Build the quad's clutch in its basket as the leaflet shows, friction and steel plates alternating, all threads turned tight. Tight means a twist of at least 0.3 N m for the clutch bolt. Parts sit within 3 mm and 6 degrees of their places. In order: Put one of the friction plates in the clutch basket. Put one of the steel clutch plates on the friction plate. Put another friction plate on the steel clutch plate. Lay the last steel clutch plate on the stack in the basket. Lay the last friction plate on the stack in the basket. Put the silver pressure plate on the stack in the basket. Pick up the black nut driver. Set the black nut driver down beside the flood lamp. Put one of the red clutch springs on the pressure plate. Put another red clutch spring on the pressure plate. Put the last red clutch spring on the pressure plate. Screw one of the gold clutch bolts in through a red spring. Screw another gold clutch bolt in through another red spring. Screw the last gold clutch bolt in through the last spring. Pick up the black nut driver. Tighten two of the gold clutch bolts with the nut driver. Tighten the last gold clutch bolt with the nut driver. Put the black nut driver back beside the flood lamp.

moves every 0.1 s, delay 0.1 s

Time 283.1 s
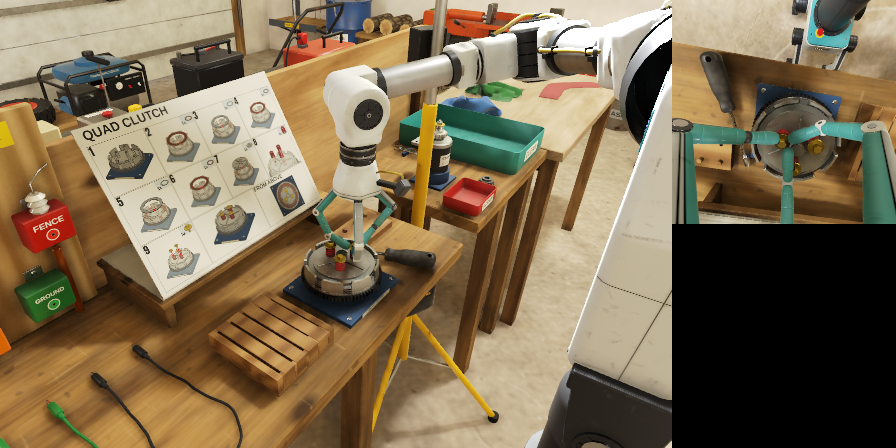C533 R508636427500600501416500446014t500487666i511507667m491511667e588550465

hold
R500499499500500500500
Ri499499499
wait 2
Rt500502500m500495498
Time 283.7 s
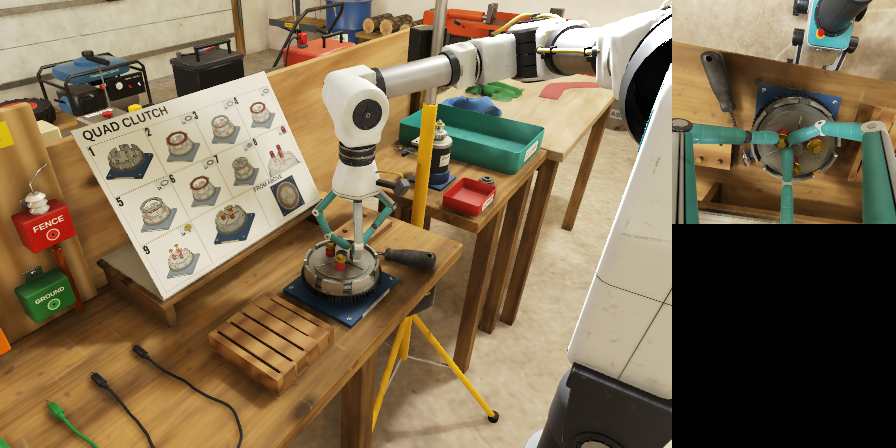C533 R508636427500600501416500446014t500486666i510506667m491511668e587550465

Rt500501500i500499500m500498500
Rt500499500i501500500m499500500
Rt500498500i501501500m498501500
Rt500497500i502502500m497501500
Rt500497500i503502500m497501500
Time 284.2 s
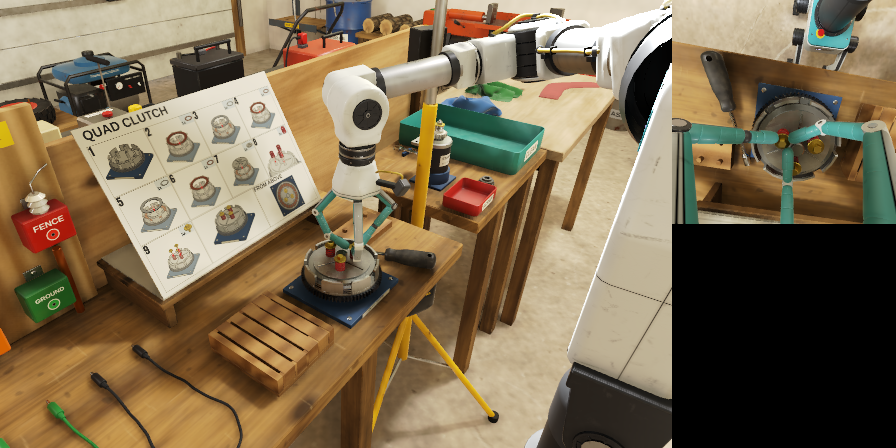C533 R508636428500600501416500446018t500484666i512507667m489512668e588550465

Rt500497501i505503501m495501500
Rm496499500
R501497498t500498501m497498500
R501492499500501500500i501500500
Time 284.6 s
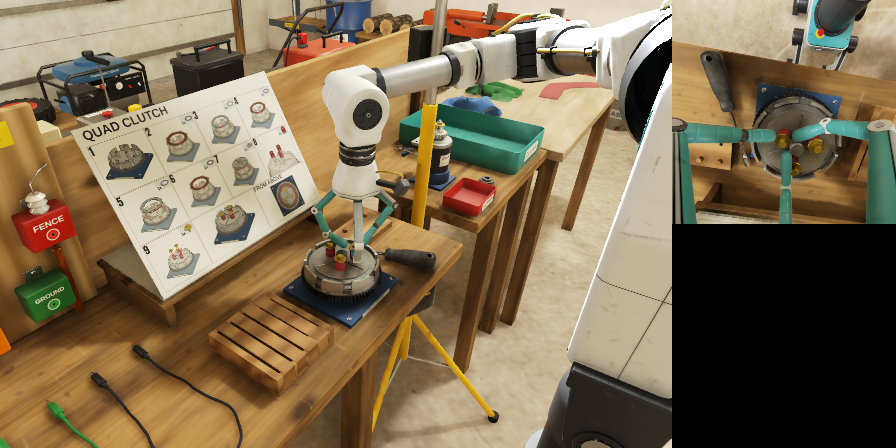C533 R508636427500600501416500446026t500481667i516510668m484512668e588550465

R501485500m499499500
R501476501
R501471500500501500500
R500472499
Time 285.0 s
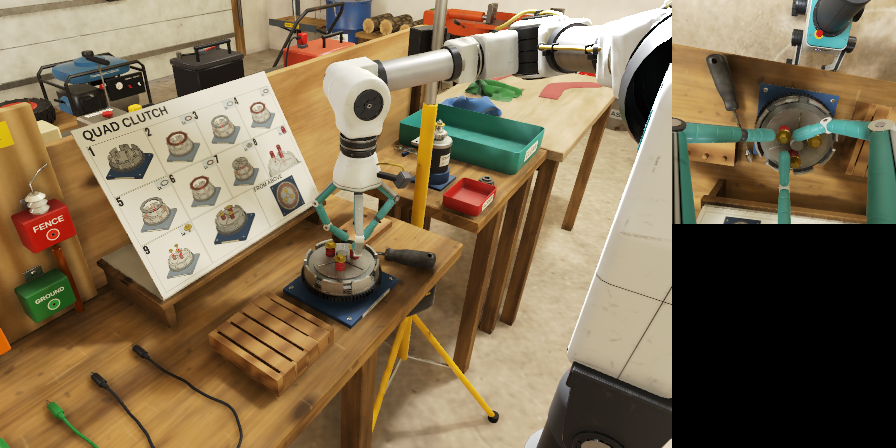C533 R508630428500600501415500447027t500480667i517510668m483510668e588548465

R500478498
R500486498500500500500
hold
hold
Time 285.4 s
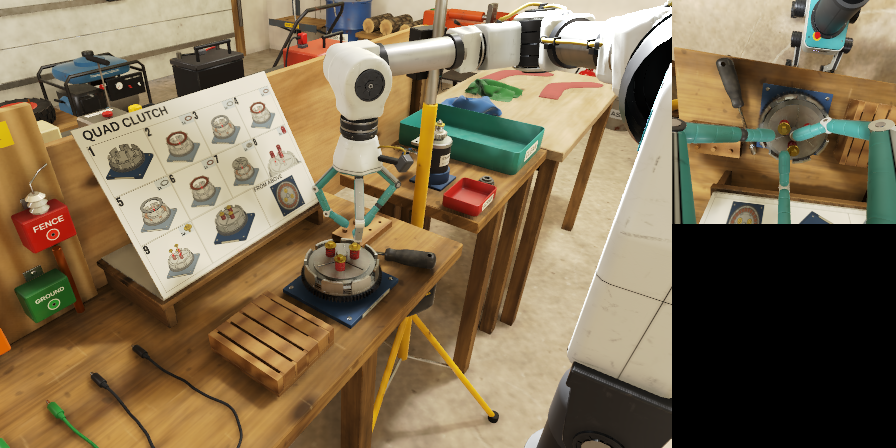C533 R508625428499600500415500447027t500480667i517510668m483510668e589546466

hold
R500499499
hold
Rt500496506i504502505m497502505
Rt500478521i518510520m482510520
Rt500451530i542524530m458524530
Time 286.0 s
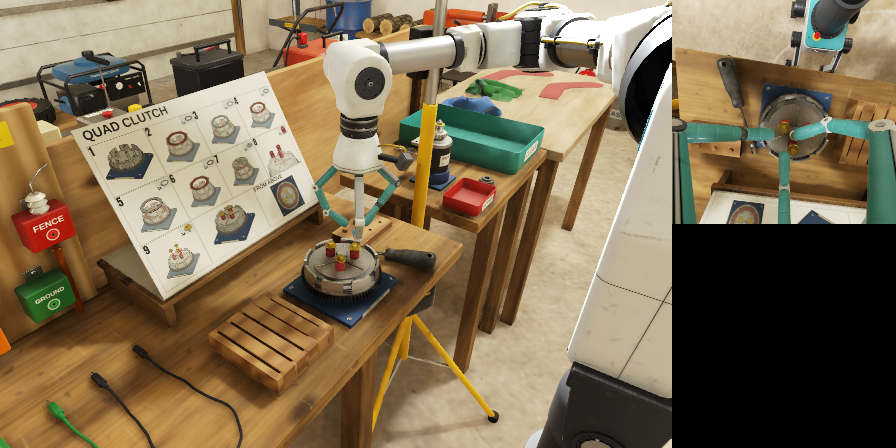C533 R508624428499600500415500447044t500471678i524514677m476514678e589546466

Rt500437522i552530523m448530523
Rt500458509i542524509m458524509
Ri522513500m478512500
Rt500492499m492504499
